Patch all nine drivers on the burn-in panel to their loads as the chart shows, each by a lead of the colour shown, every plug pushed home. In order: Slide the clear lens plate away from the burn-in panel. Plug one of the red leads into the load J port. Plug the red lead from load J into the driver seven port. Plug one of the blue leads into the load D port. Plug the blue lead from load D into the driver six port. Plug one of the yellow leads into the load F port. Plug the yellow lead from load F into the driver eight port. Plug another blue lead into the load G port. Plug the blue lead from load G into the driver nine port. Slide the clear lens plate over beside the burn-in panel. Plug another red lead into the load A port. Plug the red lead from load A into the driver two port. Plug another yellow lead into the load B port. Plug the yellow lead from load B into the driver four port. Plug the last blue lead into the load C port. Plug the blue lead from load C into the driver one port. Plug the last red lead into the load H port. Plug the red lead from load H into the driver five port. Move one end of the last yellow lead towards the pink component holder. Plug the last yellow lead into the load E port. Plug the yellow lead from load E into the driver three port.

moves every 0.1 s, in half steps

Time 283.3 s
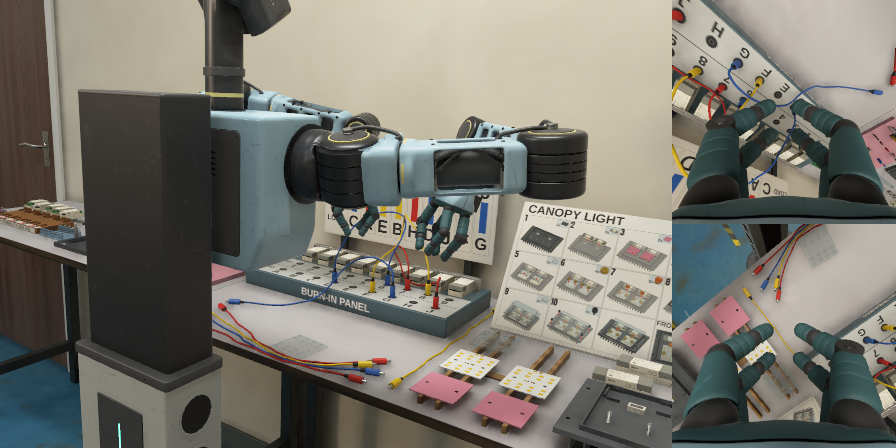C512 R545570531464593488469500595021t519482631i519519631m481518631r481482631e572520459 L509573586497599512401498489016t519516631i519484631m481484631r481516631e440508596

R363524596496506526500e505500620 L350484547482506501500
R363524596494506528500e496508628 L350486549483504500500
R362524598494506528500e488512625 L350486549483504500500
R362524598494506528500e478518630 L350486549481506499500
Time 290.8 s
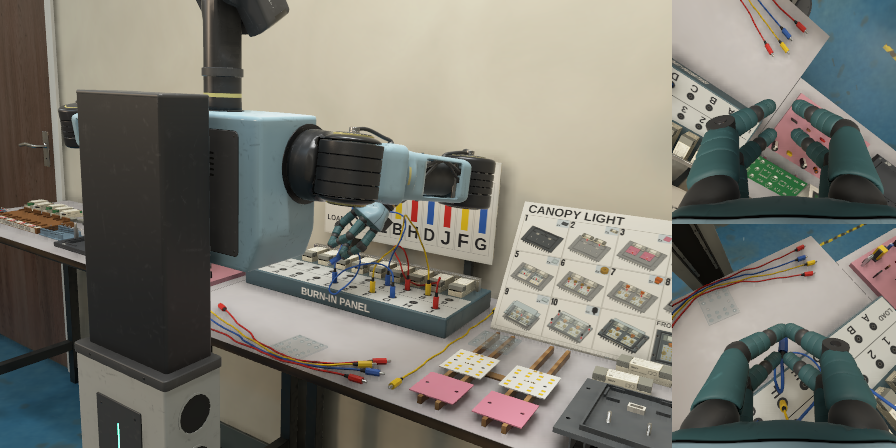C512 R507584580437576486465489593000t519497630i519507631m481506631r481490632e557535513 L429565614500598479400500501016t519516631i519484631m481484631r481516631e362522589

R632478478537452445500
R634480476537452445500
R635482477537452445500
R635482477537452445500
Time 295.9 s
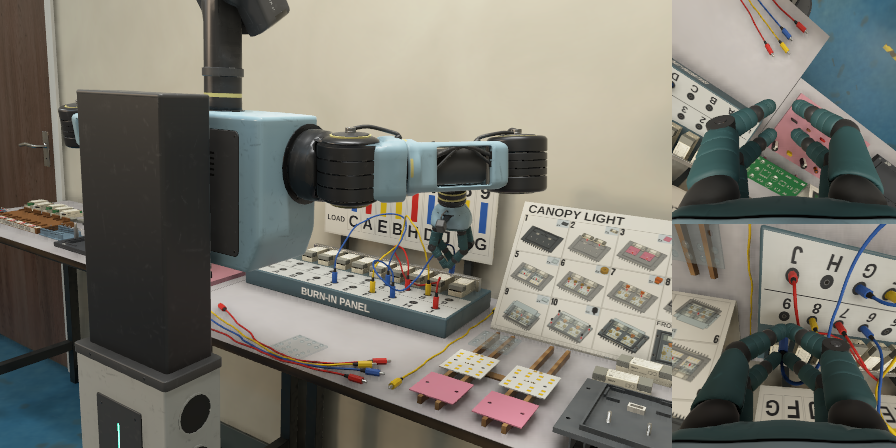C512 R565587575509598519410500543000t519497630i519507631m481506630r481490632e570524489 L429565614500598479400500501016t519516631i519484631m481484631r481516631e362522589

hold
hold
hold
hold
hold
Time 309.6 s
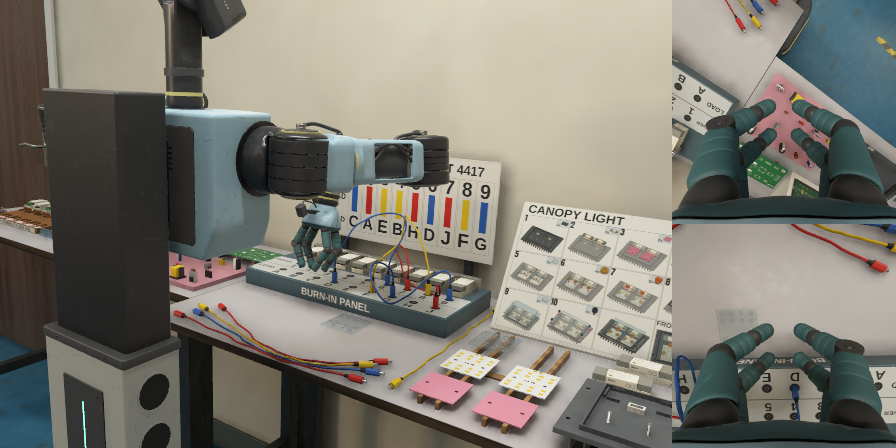C512 R490594580485597481419499559020t519482631i519518631m481518631r481482631e540528527 L411565628500598479400500501016t519516631i519484631m481484631r481516631e344522604

hold
hold
hold
hold
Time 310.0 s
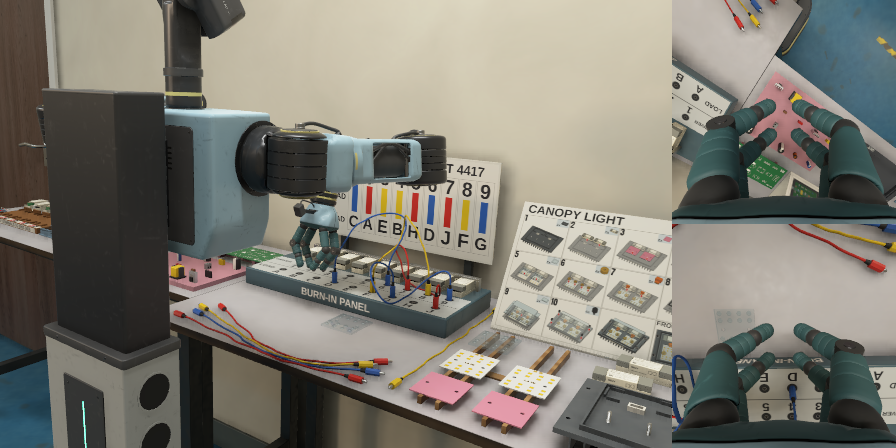C512 R489594581485597480419500559020t519482631i519518631m481518631r481482631e539529528 L410565629500598479400500501016t519516631i519484631m481484631r481516631e344522604

hold
hold
hold
hold
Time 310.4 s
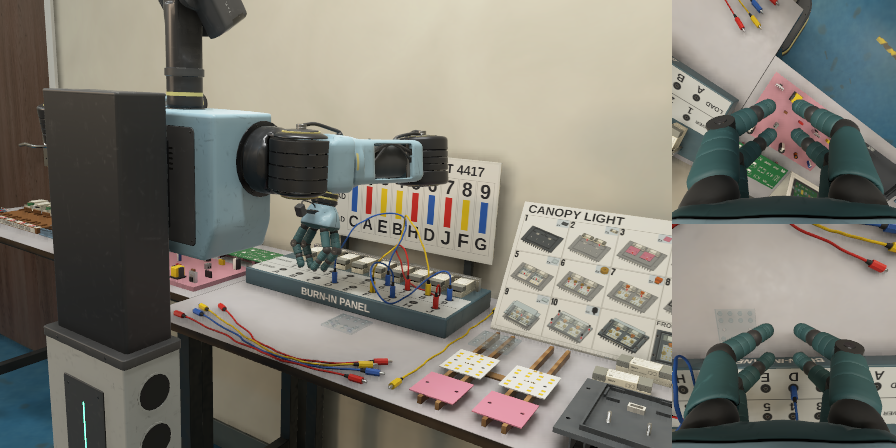C512 R490594580485597480419500559020t519482631i519518631m481518631r481482631e539529528 L410565629500598479400500501016t519516631i519484631m481484631r481516631e344522604

hold
R491496491497508508500t500499500i500501500
R482492484494516515500
R466486475486530529500
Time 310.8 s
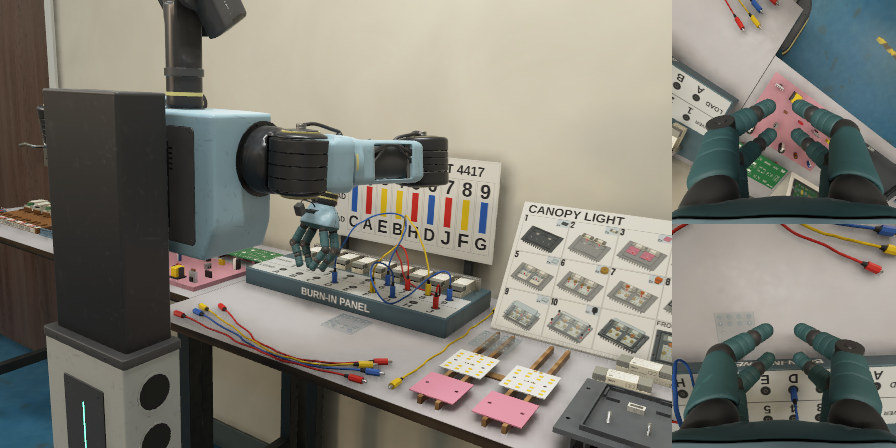C512 R488593580482596480421498562021t519481631i519518631m481518631r481482631e540529527 L410565629500598479400500501016t519516631i519484631m481484631r481516631e344522604

R454484469479542539500
R445480463475550548500
R441480459474554553500
R440478457473556554500
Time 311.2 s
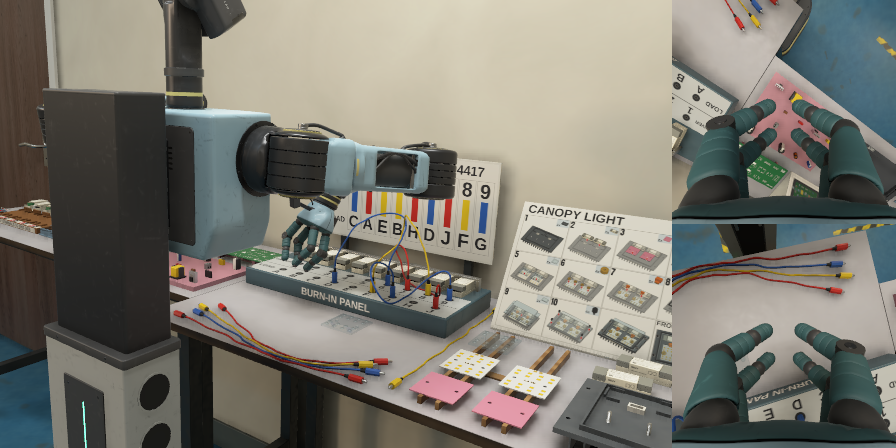C512 R480590575455586477440490579022t519481631i519519631m481518631r481482631e543535521 L410565629500598479400500501016t519516631i519484631m481484631r481516631e344522604

R440478457473556554500e529542437
R441480455473556554500
R441480455473556554500
R441484455473558554500
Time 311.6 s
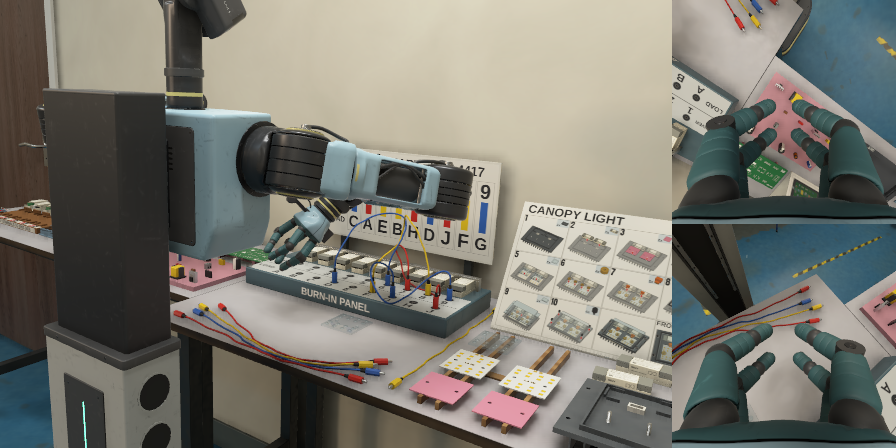C512 R469587568427566484470490595022t519481631i519519631m481518631r481482631e547541511 L410565629500598479400500501016t519516631i519484631m481484631r481516631e344522604

R443490459474558556500
R443508473482562551500
R444526492490566547500
R442550512498570540500
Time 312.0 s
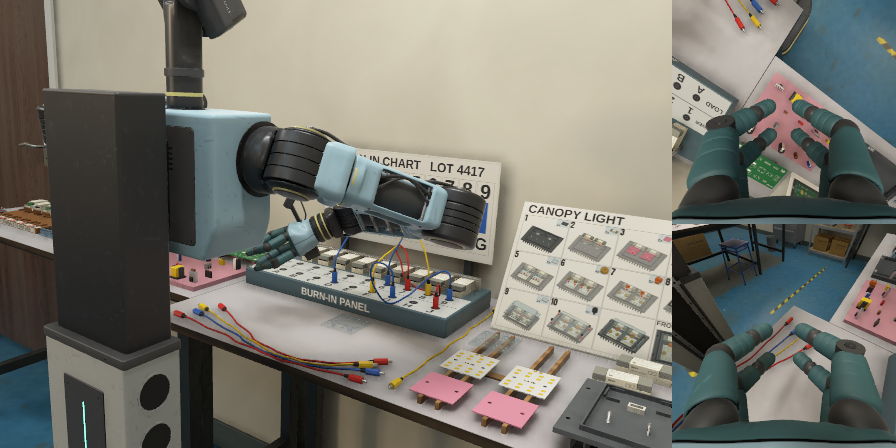C512 R460587564410542505505497600022t519481631i519519631m481518631r481482631e549550497 L410565629500598479400500501016t519516631i519484631m481484631r481516631e344522604

R443568528506572536500e472578443
R443578535509574531500
R443584538510572527500
R449588532504564518500r500499500
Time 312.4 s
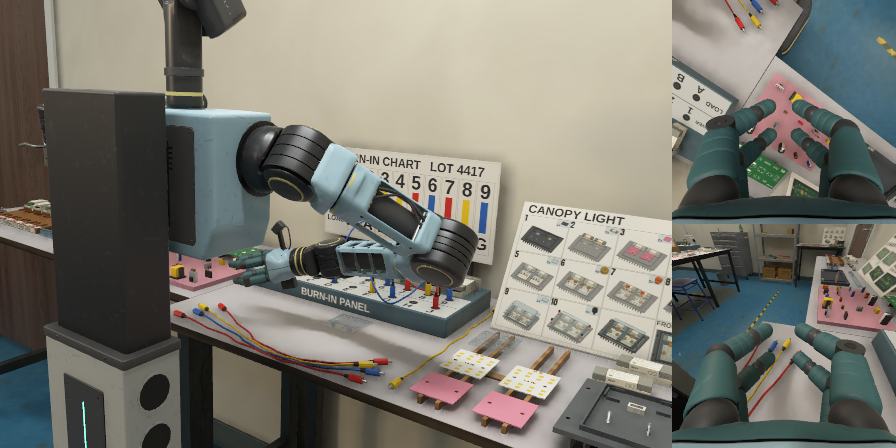C512 R451596570411526537538498593022t519481631i519519631m481518631r481482631e543563489 L410565629500598479400500501016t519516631i519484631m481484631r481516631e344522604

R457586528501552508500
R469574519497536500500
R478558514498524496500
R487536508
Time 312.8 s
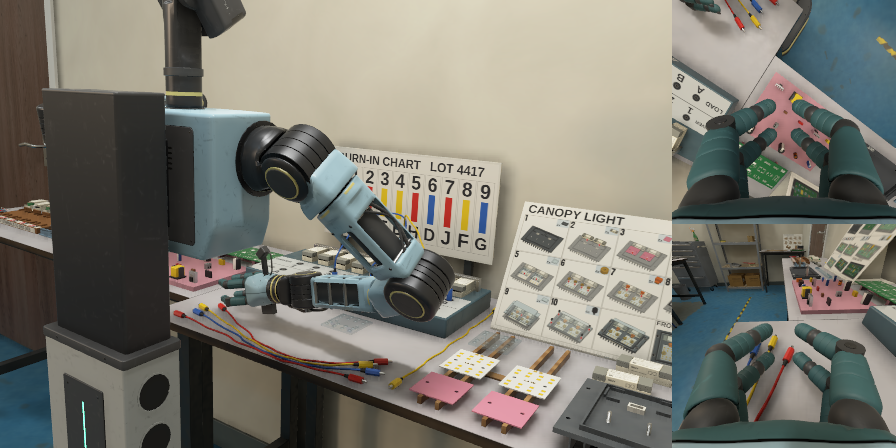C512 R445609575423521560562500579022t519481631i519519631m481518631r481481631e535575487 L410565629500598479400500501016t519516631i519484631m481484631r481516631e344522604

hold
hold
hold
hold
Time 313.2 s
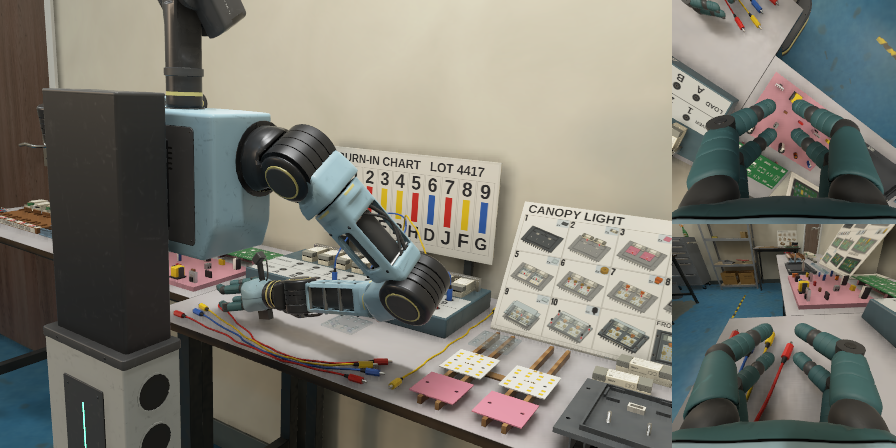C512 R444612576425522562564500577022t519481631i519519631m481518631r481481631e533576487 L410565629500598479400500501016t519516631i519484631m481484631r481516631e344522604

R500500497
R498504499
R494512501
R490522503
R488530503
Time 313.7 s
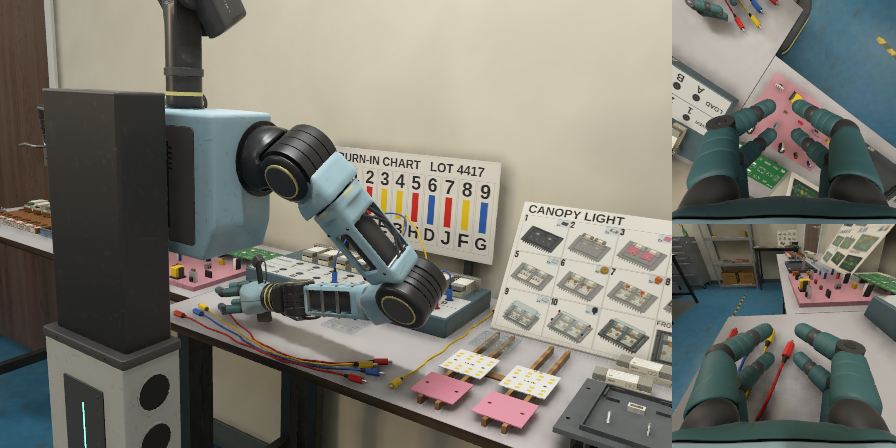C512 R443614577425522562564500577022t519481631i519519631m481518631r481481631e532577487 L410565629500598479400500501016t519516631i519484631m481484631r481516631e344522604

R490530503
R494526501
R497518500t500506500i500496500m500495500r500505500
hold
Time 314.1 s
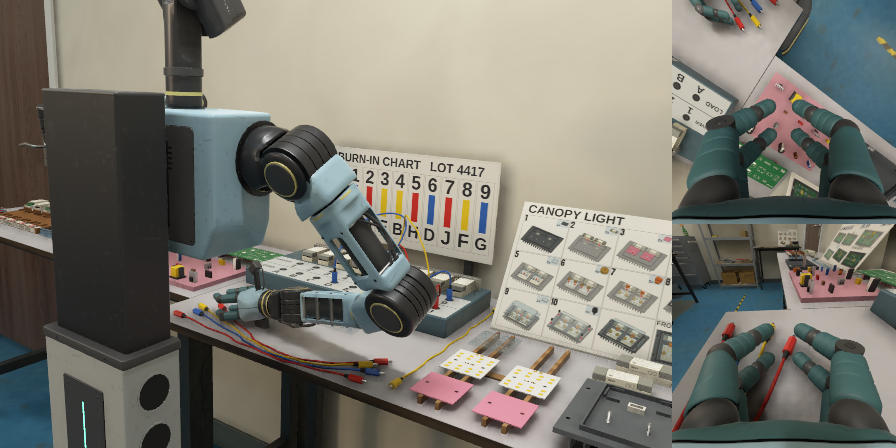C512 R442617577425522562564500577020t519482631i519518631m481518631r481481631e528581486 L410565629500598479400500501016t519516631i519484631m481484631r481516631e344522604

R501508498t500506500i500496500r500505500
R501508498498502499500t500506500i500496501m500494500r500506500
Rt500506499i500496500m500493499r500507499
Rt500506500i500495500r500508499
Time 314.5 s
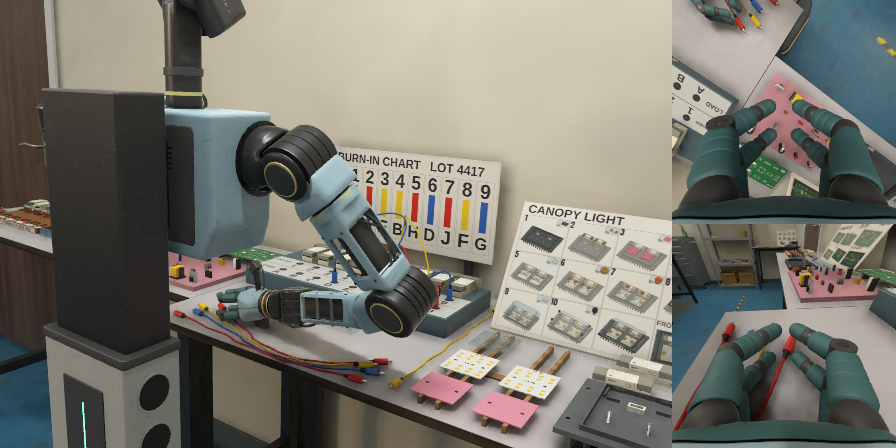C512 R442617577425522562564500577005t519491631i519513631m481516632r481483632e528581486 L410565629500598479400500501016t519516631i519484631m481484631r481516631e344522604

Rt500505500i500494500m500492499r500508499
Rt500505500i500495500m500492499r500508499
Rt500505500i500495500m500492499r500509499
Rt500505500i500494500m500491499r500509499
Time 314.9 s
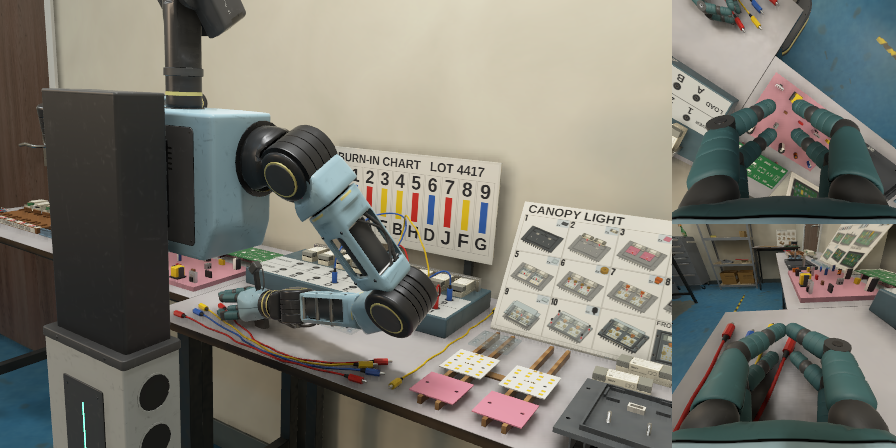C512 R442617577425522563564500577000t519496632i519509632m481514633r481487633e528581486 L410565629500598479400500501016t519516631i519484631m481484631r481516631e344522604

R500504500i500493499m500490498r500510498
R498498499t500500499i500496499m500494498r500506498
R499480504500496497500i500495498m500495498r500505498
R499458512497490493500t500511495i500485493m500485493r500514493
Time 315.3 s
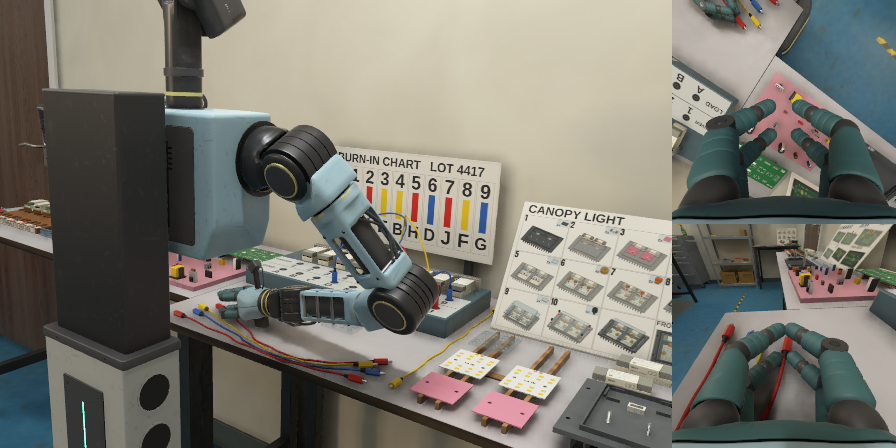C512 R442616578425523562564500577000t519495632i519508632m481510632r481491632e529580487 L410565629500598479400500501016t519516631i519484631m481484631r481516631e344522604

R504434522494480488500t500521490i500473484m500473485r500526485
R511420533490470480500t500528483i500463473m500463474r500536474
R520412544486460472500t500527482i500462471m500463473r500536473
R526404553483450463500
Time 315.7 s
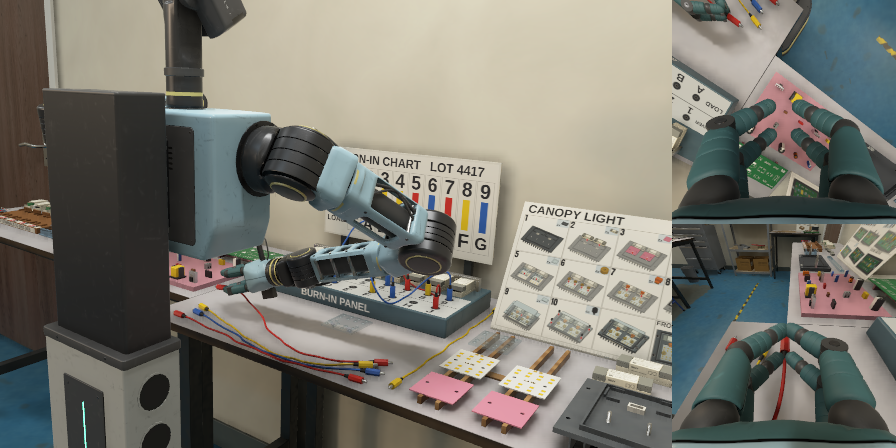C512 R443604583419533548550498586000t519498631i519507632m481509632r481493631e540561507 L410565629500598479400500501016t519516631i519484631m481484631r481516631e344522604

R527398562482442457500r500536474
R527396562484440454500
R525402560490440453500
R523420554501440451500
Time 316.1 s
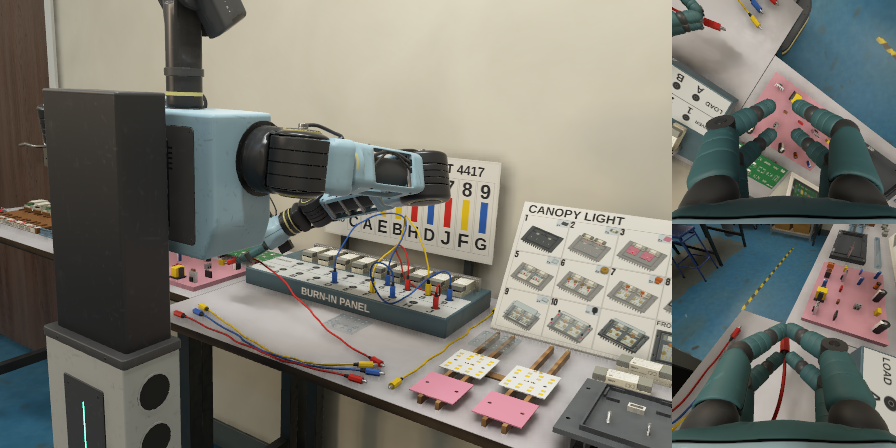C512 R447589592419556518520496598000t519498631i519507632m481509632r481493631e540536525 L410565629500598479400500501016t519516631i519484631m481484631r481516631e344522604

R522442548512442452500e440426575
R520462544521442454500e437438566
R519472541527442453500
R521478540528442454500
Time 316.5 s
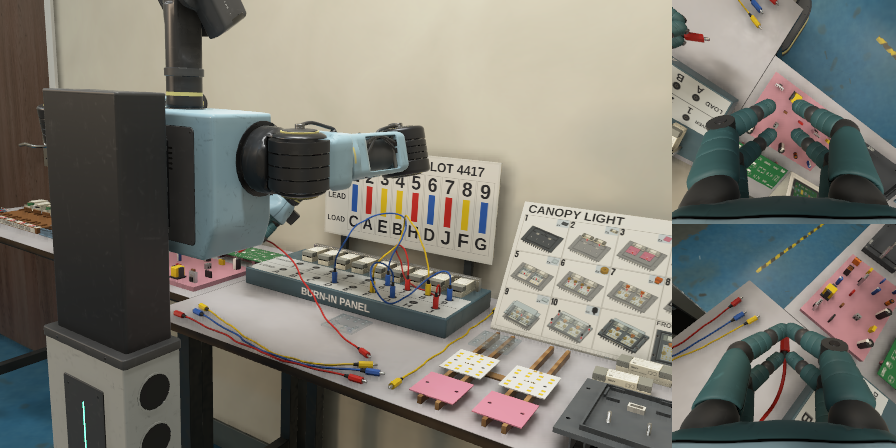C512 R451584600433574502486485598000t519498631i519507632m481509632r481493631e531526536 L410565629500598479400500501016t519516631i519484631m481484631r481516631e344522604

R522480538530444452500
R523484536531444454500
R523484536531444454500
R525486538531444454500
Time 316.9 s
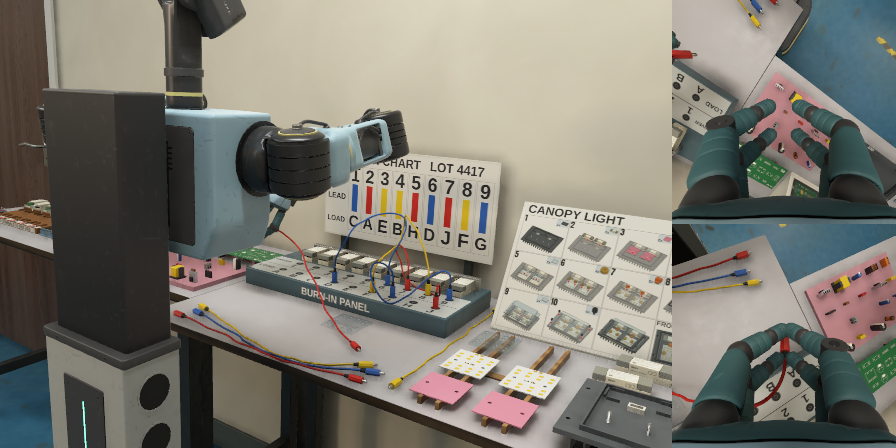C512 R455582606454589498452477585000t519498631i519507632m481509632r481493631e522520542 L410565629500598479400500501016t519516631i519484631m481484631r481516631e344522604

R526486539531442454500e440464525
R527486537531442454500e442464522
R527486537531442454500e445466517
R529488538531444454500e451470514
